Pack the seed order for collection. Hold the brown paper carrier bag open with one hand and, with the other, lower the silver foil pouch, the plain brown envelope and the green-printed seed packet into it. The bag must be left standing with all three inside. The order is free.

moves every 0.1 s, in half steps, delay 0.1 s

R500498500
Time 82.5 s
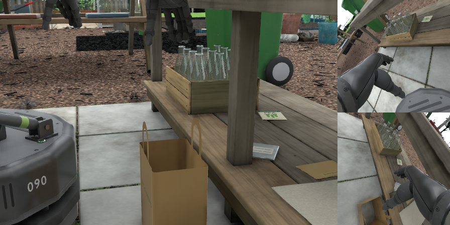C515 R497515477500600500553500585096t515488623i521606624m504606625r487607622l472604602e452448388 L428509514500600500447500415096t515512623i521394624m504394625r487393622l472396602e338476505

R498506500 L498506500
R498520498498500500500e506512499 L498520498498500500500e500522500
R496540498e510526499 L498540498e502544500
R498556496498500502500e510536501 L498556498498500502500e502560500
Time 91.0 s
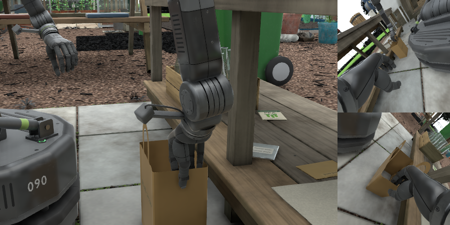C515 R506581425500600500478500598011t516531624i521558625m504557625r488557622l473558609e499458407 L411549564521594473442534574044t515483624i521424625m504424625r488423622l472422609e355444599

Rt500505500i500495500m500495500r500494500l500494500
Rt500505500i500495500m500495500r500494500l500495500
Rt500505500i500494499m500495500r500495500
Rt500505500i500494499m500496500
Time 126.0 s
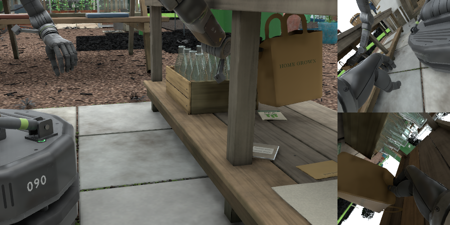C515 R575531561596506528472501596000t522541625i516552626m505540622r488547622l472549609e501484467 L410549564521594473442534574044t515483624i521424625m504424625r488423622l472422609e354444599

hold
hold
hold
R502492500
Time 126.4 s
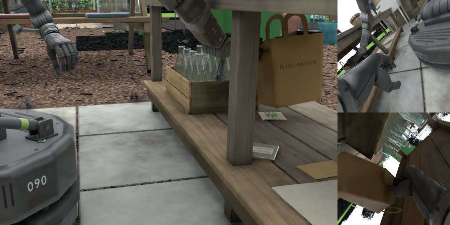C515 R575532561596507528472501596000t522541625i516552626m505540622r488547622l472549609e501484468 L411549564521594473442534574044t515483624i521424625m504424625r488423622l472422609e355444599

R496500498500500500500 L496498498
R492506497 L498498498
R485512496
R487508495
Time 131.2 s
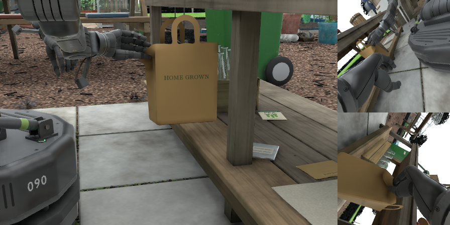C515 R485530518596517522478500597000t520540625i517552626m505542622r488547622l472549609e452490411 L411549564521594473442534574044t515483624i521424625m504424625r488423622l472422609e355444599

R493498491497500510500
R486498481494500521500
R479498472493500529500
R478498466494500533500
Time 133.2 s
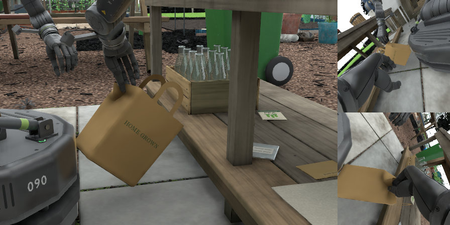C515 R471550496526596506478500597000t520540625i517552626m505541622r488547622l472549609e496464409 L411549564521594473442534574044t515483624i521424625m504424625r488423622l472422609e355444599

R503530488493500527500e558474552
R503524490494500523500e545480543
R501518490496500519500e530488531
R499512494498500514500e519492524
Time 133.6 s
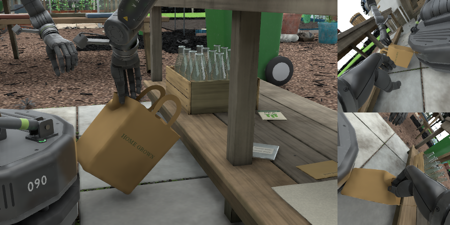C515 R470556493507600502478500598000t519539625i517552626m505541622r488547622l472549609e507459418 L411549564521594473442534574044t515483624i521424625m504424625r488423622l472422609e355444599

R500506496e510496513
R498500498498500502500e503500506
R498500498
hold
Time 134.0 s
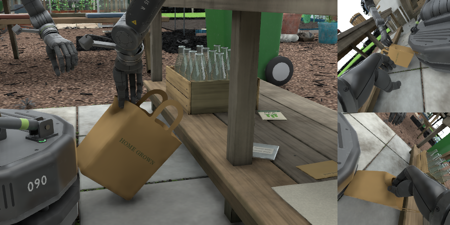C515 R470559492500600500478500598000t520539625i517552626m505541622r488547622l472549609e509458421 L411549564521594473442534574044t515483624i521424625m504424625r488423622l472422609e355444599

hold
hold
hold
hold
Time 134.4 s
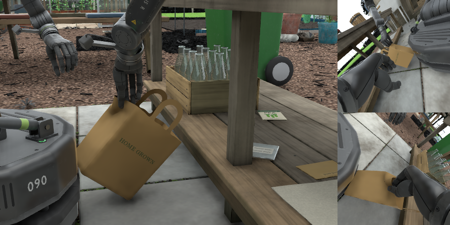C515 R470558493500600500478500598000t520539625i517552626m505541622r488547622l472549609e509458421 L411549564521594473442534574044t515483624i521424625m504424625r488423622l472422609e355444599

hold
hold
hold
hold
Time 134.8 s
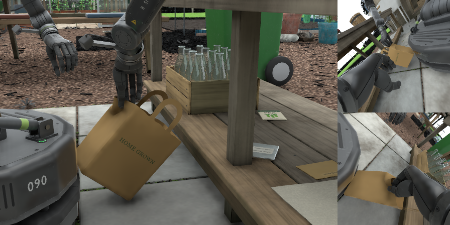C515 R470558493500600500478500598000t520539625i517552626m505541622r488547622l472549609e509458421 L411549564521594473442534574044t515483624i521424625m504424625r488423622l472422609e355444599

hold
hold
hold
hold
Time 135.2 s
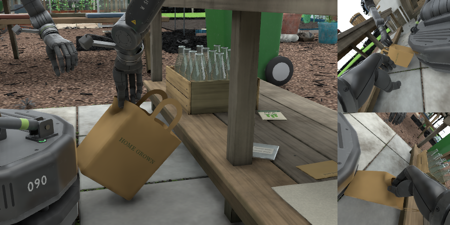C515 R470558493500600500478500598000t520539625i517552626m505540622r488547622l472549609e509458421 L411549564521594473442534574044t515483624i521424625m504424625r488423622l472422609e355444599

hold
hold
hold
hold
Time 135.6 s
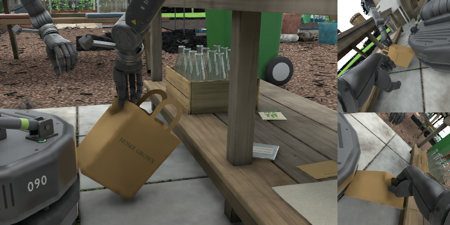C515 R470558493500600500478500598000t520539625i517552626m505540621r488547622l472549609e509458421 L411549564521594473442534574044t515483624i521424625m504424625r488423622l472422609e355444599

hold
hold
hold
hold
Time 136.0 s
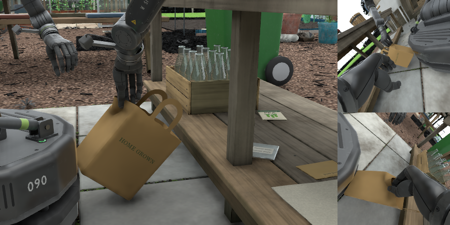C515 R470558493500600500478500598000t520539625i517552626m505540622r488547622l472549609e509458421 L411549564521594473442534574044t515483624i521424625m504424625r488423622l472422609e355444599

hold
hold
hold
hold
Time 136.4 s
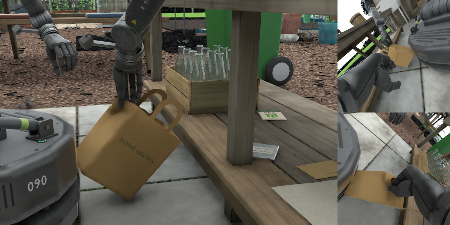C515 R470558493500600500478500598000t520539625i517552626m505540621r488547622l472549609e509458421 L411549564521594473442534574044t515483624i521424625m504424625r488423622l472422609e355444599

hold
hold
hold
hold
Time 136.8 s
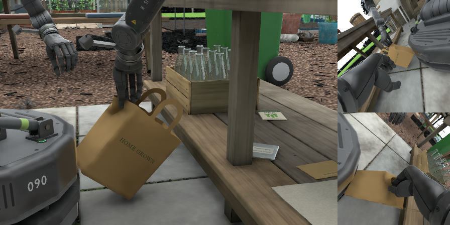C515 R470558493500600500478500598000t520539625i517552626m505541622r488547622l472549609e509458421 L411549564521594473442534574044t515483624i521424625m504424625r488423622l472422609e355444599

hold
hold
hold
hold
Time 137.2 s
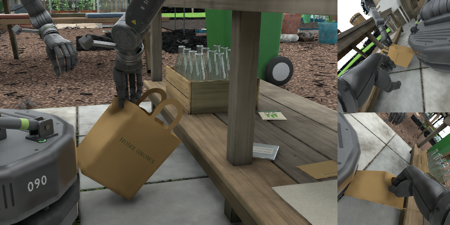C515 R470558493500600500478500598000t520540625i517552626m505541622r488547622l472549609e509458421 L411549564521594473442534574044t515483624i521424625m504424625r488423622l472422609e355444599

hold
hold
hold
hold
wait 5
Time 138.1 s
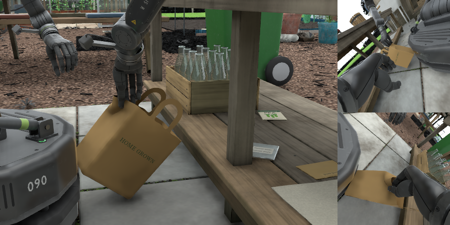C515 R470558493500600500478500598000t520540625i517552626m505541622r488547622l472549609e509458421 L411549564521594473442534574044t515483624i521424625m504424625r488423622l472422609e355444599

hold
hold
hold
hold
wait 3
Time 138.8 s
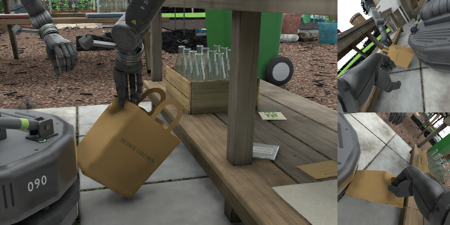C515 R470558493500600500478500598000t520540625i517552626m505541623r488547622l472549609e509458421 L411549564521594473442534574044t515483624i521424625m504424625r488423622l472422609e355444599

hold
hold
hold
hold
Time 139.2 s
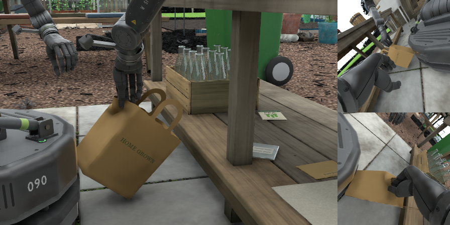C515 R470558493500600500478500598000t520539625i517552626m505541622r488547622l472549609e509458421 L411549564521594473442534574044t515483624i521424625m504424625r488423622l472422609e355444599

hold
hold
hold
hold
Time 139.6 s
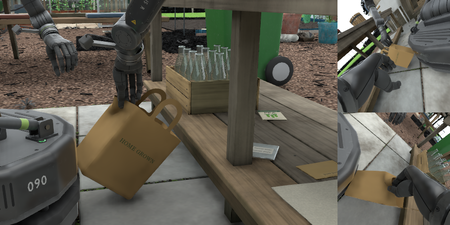C515 R470558493500600500478500598000t520539625i517552626m505541622r488547622l472549609e509458421 L411549564521594473442534574044t515483624i521424625m504424625r488423622l472422609e355444599

hold
hold
hold
hold
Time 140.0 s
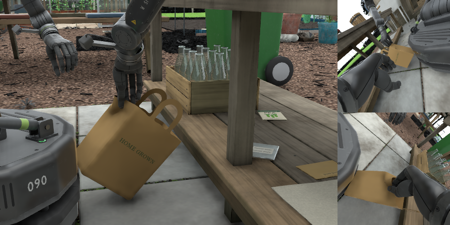C515 R470558493500600500478500598000t520539625i517552626m505542622r488547622l472549609e509458421 L411549564521594473442534574044t515483624i521424625m504424625r488423622l472422609e355444599

hold
hold
hold
hold
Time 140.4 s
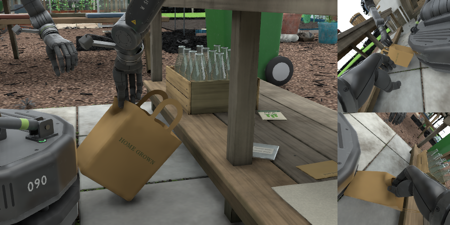C515 R470558493500600500478500598000t520539625i517552626m505541622r488547622l472549609e509458421 L411549564521594473442534574044t515483624i521424625m504424625r488423622l472422609e355444599

hold
hold
hold
hold
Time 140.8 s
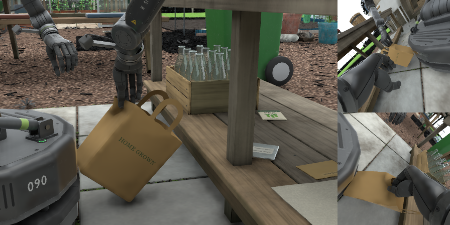C515 R470558493500600500478500598000t520539625i517552626m505541622r488547622l472549609e509458421 L411549564521594473442534574044t515483624i521424625m504424625r488423622l472422609e355444599

hold
hold
hold
hold
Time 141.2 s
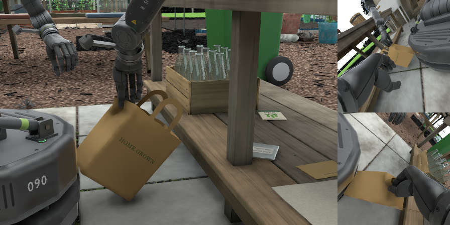C515 R470558493500600500478500598000t521539625i517552626m505540621r488547622l472549609e509458421 L411549564521594473442534574044t515483624i521424625m504424625r488423622l472422609e355444599

R502494496503500494500
R501492490504500483500e497498494
R502490484507500473500e495500491
R504488483508500467500e488504485
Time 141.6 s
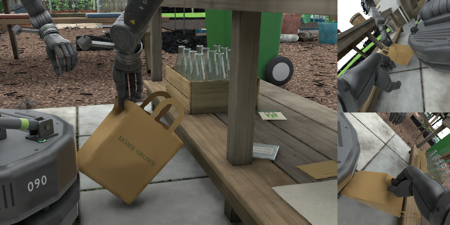C515 R471558492505600501478500598000t521539625i517552626m505539621r488547622l472549609e509458420 L411549564521594473442534574044t515483624i521424625m504424625r488423622l472422609e355444599

R504486479508500463500
R504484479508500463500
R507486475510498461500
R510486467510496463500e479504474
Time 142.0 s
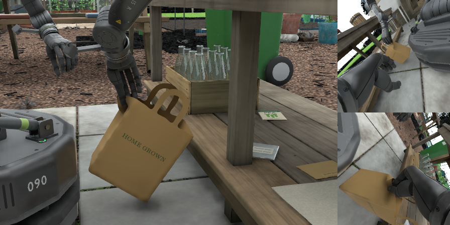C515 R472556489525597505478500598000t521539625i517552626m505539621r488547622l472549609e506459416 L411549564521594473442534574044t515483624i521424625m504424625r488423622l472422609e355444599

R518490446507492475500e495476474
R528492422503488488500e514446478
R536494409500484496500
R534496408500484500500
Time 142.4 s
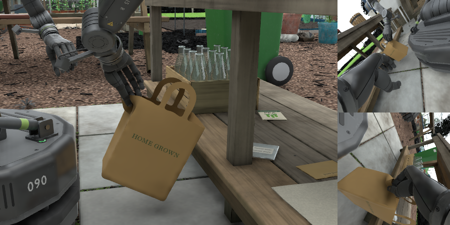C515 R477553478545589513473500596000t522539625i517551626m505540621r488547622l472549609e505455412 L411549564521594473442534574044t515483624i521424625m504424625r488423622l472422609e355444599

R534496412500484502500
R531496418498484502500
R526496429498486500500
R520496443500490500500
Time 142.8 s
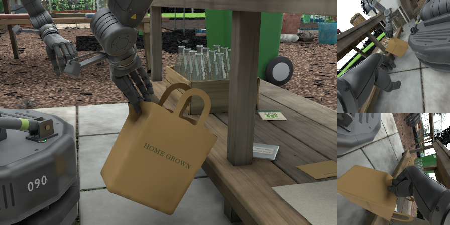C515 R483553461542589517462500593000t521539625i517551625m505540621r488547622l472549609e509442411 L411549564521594473442534574044t515483624i521424625m504424625r488423622l472422609e355444599

R510496467
R504498485500498500500
hold
hold
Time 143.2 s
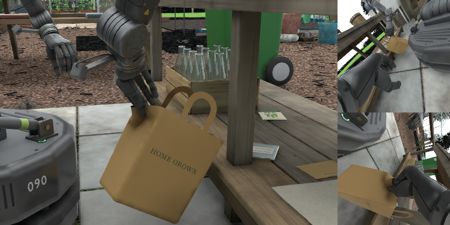C515 R486552453541589519458499591000t521539625i517551625m505540622r488547622l472549609e511439412 L411549564521594473442534574044t515483624i521424625m504424625r488423622l472422609e355444599

hold
R502498500494492505500
R504500500491482509500
R508500497487472513500
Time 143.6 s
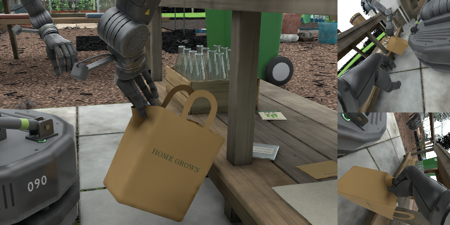C515 R486553453540590519456500590000t521539625i517551625m505540622r488547622l472549609e511438412 L411549564521594473442534574044t515483624i521424625m504424625r488423622l472422609e355444599

R508502495486468518500
R508502495486466518500
R508502495486466518500
R508502495486470516500
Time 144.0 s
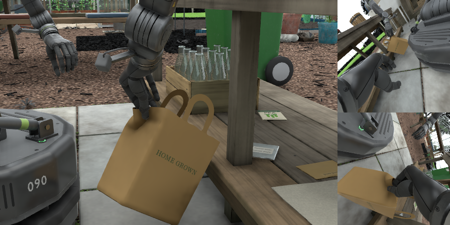C515 R487554453526595518439502579000t521539625i517551625m505540622r488547622l472549609e514433415 L411549564521594473442534574044t515483624i521424625m504424625r488423622l472422609e355444599

R508500497487472513500
R506500497487474513500
R504502498489474513500
R504502498487476513500
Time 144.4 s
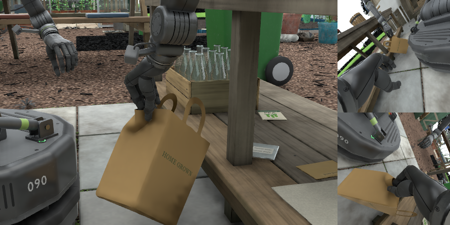C515 R488554452513598513424501565000t521539625i517551625m505540622r488547622l472549609e515432416 L411549564521594473442534574044t515483624i521424625m504424625r488423622l472422609e355444599

R498504502487472511500
R499508508487468508500
R497518508487466508500
R496530498487468506500
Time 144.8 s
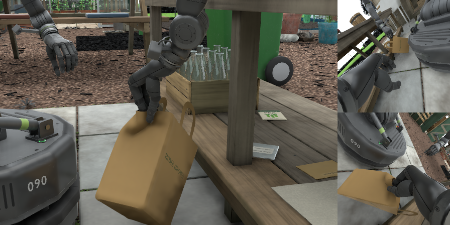C515 R489556452504600507413500549000t521539625i517551625m505540622r488547622l472549609e515434417 L411549564521594473442534574044t515483624i521424625m504424625r488423622l472422609e355444599

R496538478488474503500
R490538445
R487532419
R484524407
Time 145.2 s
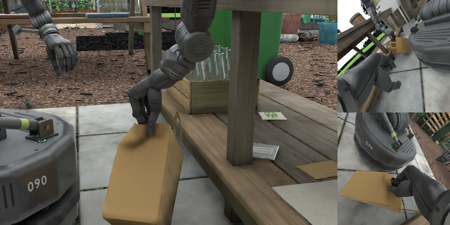C515 R488563448500600500406500533000t521539625i517551625m505540622r488547622l472549609e514442418 L411549564521594473442534574044t515483624i521424625m504424625r488423622l472422609e354444599

R486524407
R486528407500498500500
R486534409
R487540417e479538488
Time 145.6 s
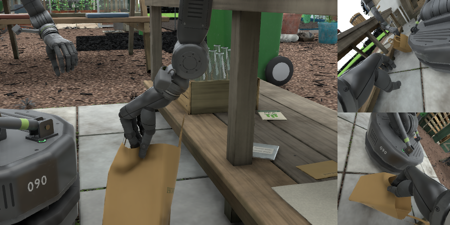C515 R485569430500600500406500533000t521539625i517551625m505540622r488547622l472549609e511445415 L411549564521594473442534574044t515483624i521424625m504424625r488423622l472422609e354444599

R488540429
R489538441
R491530453
R494524464
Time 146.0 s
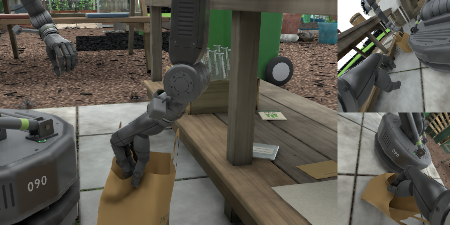C515 R482577415500600500405500533000t521539625i517551625m505540621r488547622l472549609e507452412 L411549564521594473442534574044t515483624i521424625m504424625r488423622l472422609e355444599

R497514476
R499506488
hold
hold
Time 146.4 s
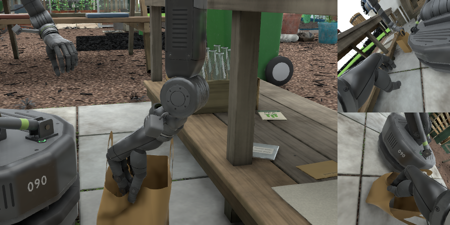C515 R481581410500600500405500533000t522539625i517551625m505540622r488547622l472549609e503457411 L411549564521594473442534574044t515483624i521424625m504424625r488423622l472422609e354444599

hold
hold
hold
hold
R500498498500512500500t496522491i503486495m500502501r500501500l500501500
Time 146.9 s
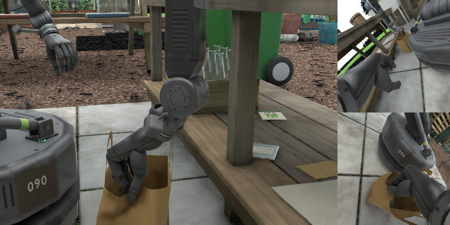C515 R481581410500600500405500533000t522539625i517551625m505540622r488547622l472549609e503456411 L411549564521594473442534574044t515483624i521424625m504424625r488423622l472422609e355444599

R500496498500524500500t494508495i503496498m499513503r499508500l498509501
R498496498500534500500t493489499i502512500m499524504r499520502l499522501
R498496498500538500500t491481500i501523500m499532504r500528501l500523500
R498496498500540500500t494479500i502525499m500521501r501519500
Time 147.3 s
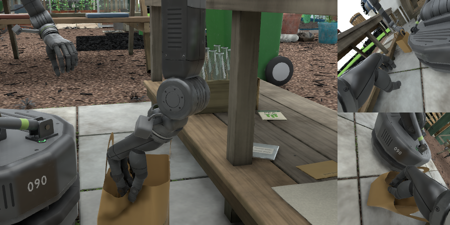C515 R481581409500600500412500548006t518535624i520555626m504558625r486560623l470564611e502456410 L411549564521594473442534574044t515483624i521424625m504424625r488423622l472422609e355444599

R500496498500540498500t498487500i501515499m500511499r501508498l501508499
R500496498500540498500t500496500i501504500r500502498l501504499
R500496496502542500500r500501499
R498496496502542500500i500499500
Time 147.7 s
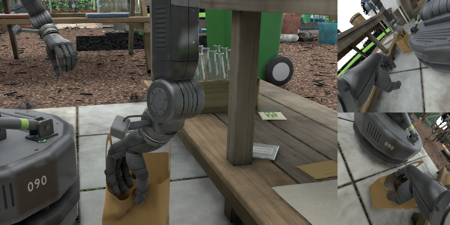C515 R481580409500600500429500571041t515519624i521575626m504574625r487574621l472576609e499456406 L411549564521594473442534574044t515483624i521424625m504424625r488423622l472422609e355444599

R498496496500540500500
R498496498500540498500
R498496498500540498500
R492492499500540500500
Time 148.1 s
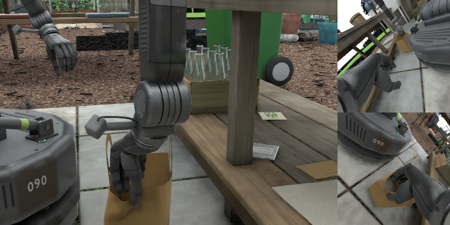C515 R481580409500600500452500588040t515519625i521574625m504574625r487575621l472576609e495457402 L411549564521594473442534574044t515483624i521424625m504424625r488423622l472422609e355444599

R486490500500540500500
R482488500500540500500
R482486500500540498500
R482486500500540500500e482488482
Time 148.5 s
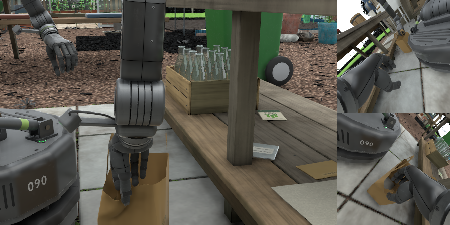C515 R479578409500600500478500598040t515519625i521574625m504574625r487575621l472576609e490455398 L411549564521594473442534574044t515483624i521424625m504424625r488423622l472422609e355444599

R480486500500540500500
R482488500500536500500
R482488500500534498500
R486490502502528498500
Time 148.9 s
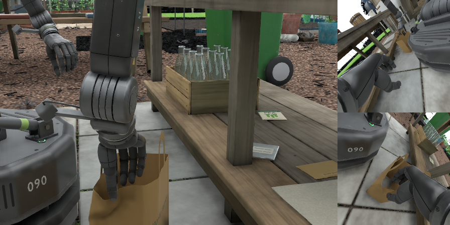C515 R475576409499600500505500600040t515519625i521574625m504574625r487575621l472576609e486453394 L411549564521594473442534574044t515483624i521424625m504424625r488423622l472422609e355444599

R488492499500524500500
R494494501500514500500
hold
hold
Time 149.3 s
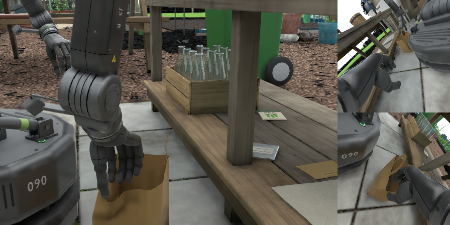C515 R473575409500600500519501598040t515519625i521574625m504574625r487575621l472576609e482451391 L411549564521594473442534574044t515483624i521424625m504424625r488423622l472422609e355444599

hold
hold
hold
hold
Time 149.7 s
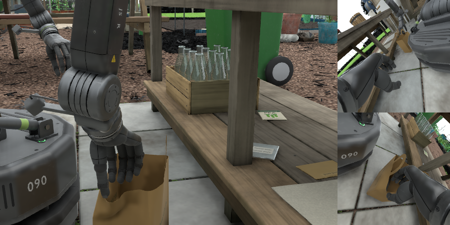C515 R473575409500600500518500598040t515519625i521574625m504574625r487575621l472576609e482451391 L411549564521594473442534574044t515483624i521424625m504424625r488423622l472422609e355444599

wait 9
R500484500t500496500i500505500m500505500r500505500l500505500
R500472498t500491500i500509500m500509500r500509500l500509500
R503464492
R507466487
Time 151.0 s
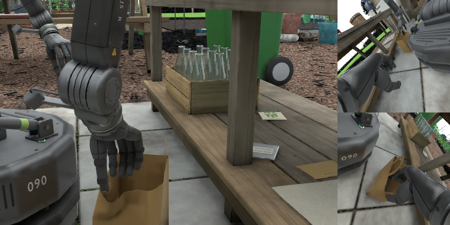C515 R473572408500600500518500598052t515513625i521580625m504581625r487581621l472583609e483449391 L411549564521594473442534574044t515483624i521424625m504424625r488423622l472422609e355444599

R510474483
R510484481
hold
R503498494
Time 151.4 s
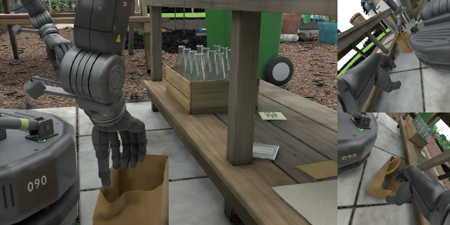C515 R475567405500600500518500598058t515510625i521583625m504583625r487583621l472585609e486445391 L411549564521594473442534574044t515483624i521424625m504424625r488423622l472422609e355444599

R500498500
hold
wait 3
R508510495i500501500m500501500r500501500l500501500
R515526490t500495500i500505500m500505500r500505500l501503500
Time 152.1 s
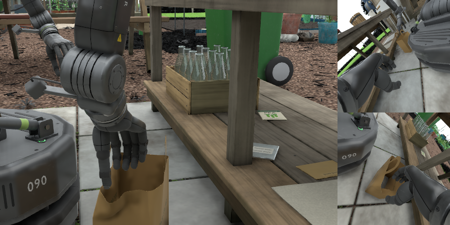C515 R475567405500600500518500598058t515510625i521583625m504583625r487583621l472585609e486445391 L411549564521594473442534574044t515483624i521424625m504424625r488423622l472422609e355444599

R515542490i500505500r500505500
R509554495r500504500
R502560498
R500560500
